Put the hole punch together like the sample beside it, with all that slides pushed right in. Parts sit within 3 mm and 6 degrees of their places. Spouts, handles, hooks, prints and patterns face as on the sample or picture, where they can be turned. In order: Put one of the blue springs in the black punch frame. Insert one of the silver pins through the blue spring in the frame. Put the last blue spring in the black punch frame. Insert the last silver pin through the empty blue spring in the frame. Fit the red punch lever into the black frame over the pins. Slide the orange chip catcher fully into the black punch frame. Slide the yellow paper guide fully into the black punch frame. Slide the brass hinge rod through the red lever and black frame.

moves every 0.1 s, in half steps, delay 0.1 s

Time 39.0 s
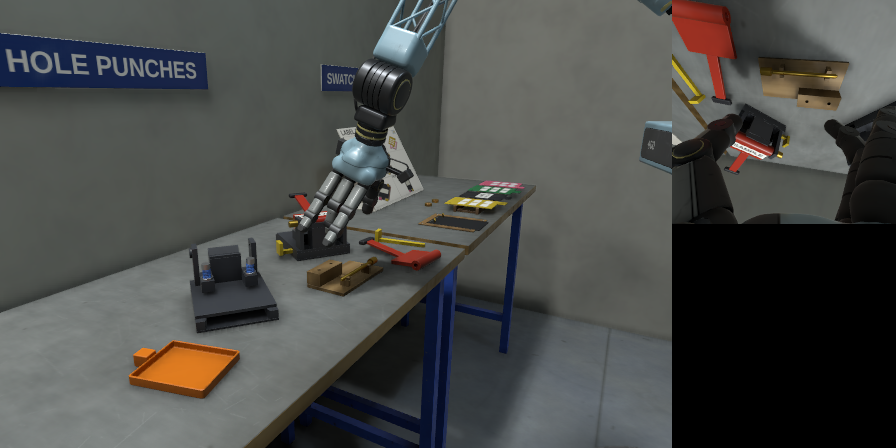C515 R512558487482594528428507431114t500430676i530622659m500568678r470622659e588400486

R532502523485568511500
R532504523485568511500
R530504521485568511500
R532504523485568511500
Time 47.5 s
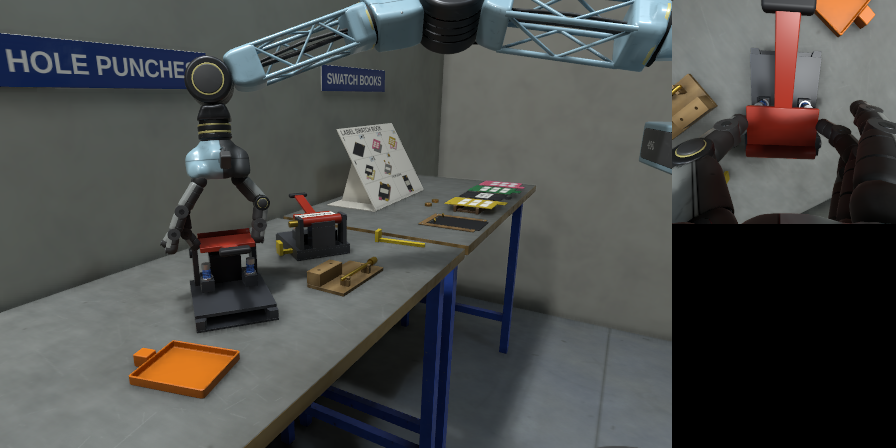C515 R448559458505598483406499466092t500439676i530595676m500554678r470603673e555460486

R498494502496500500500
R500498502
R500502500
R500506500e503512508
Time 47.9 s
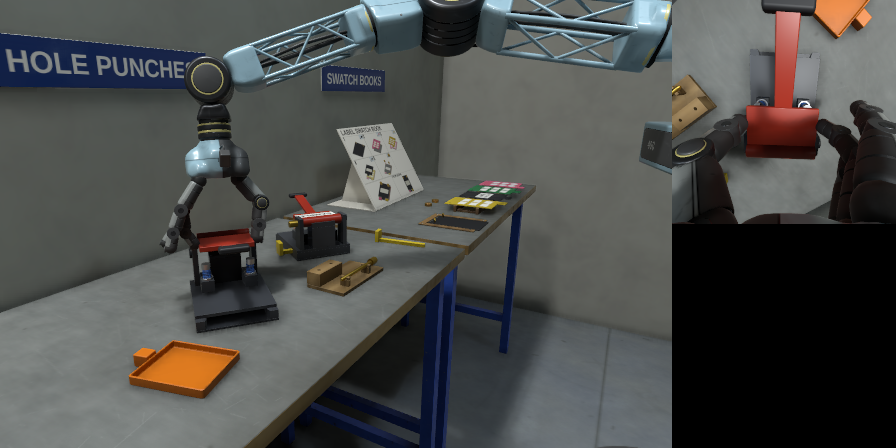C515 R448559458505598482406498466092t500439676i530595676m500554678r470603673e555462487

R500508500e501514508
R502508502e500506502
R500506500
R500506500
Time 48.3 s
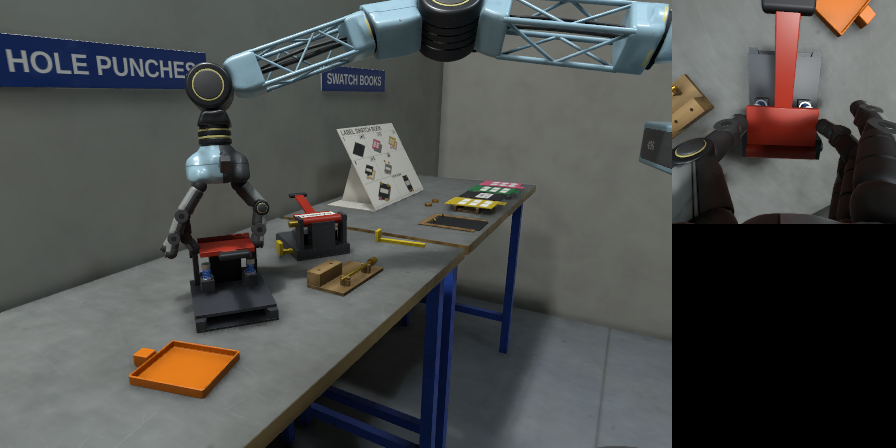C515 R448562458505598482406498466092t500439676i530595676m500554678r470603673e555464487

R502508500
R502506500
R502506500
R500506500
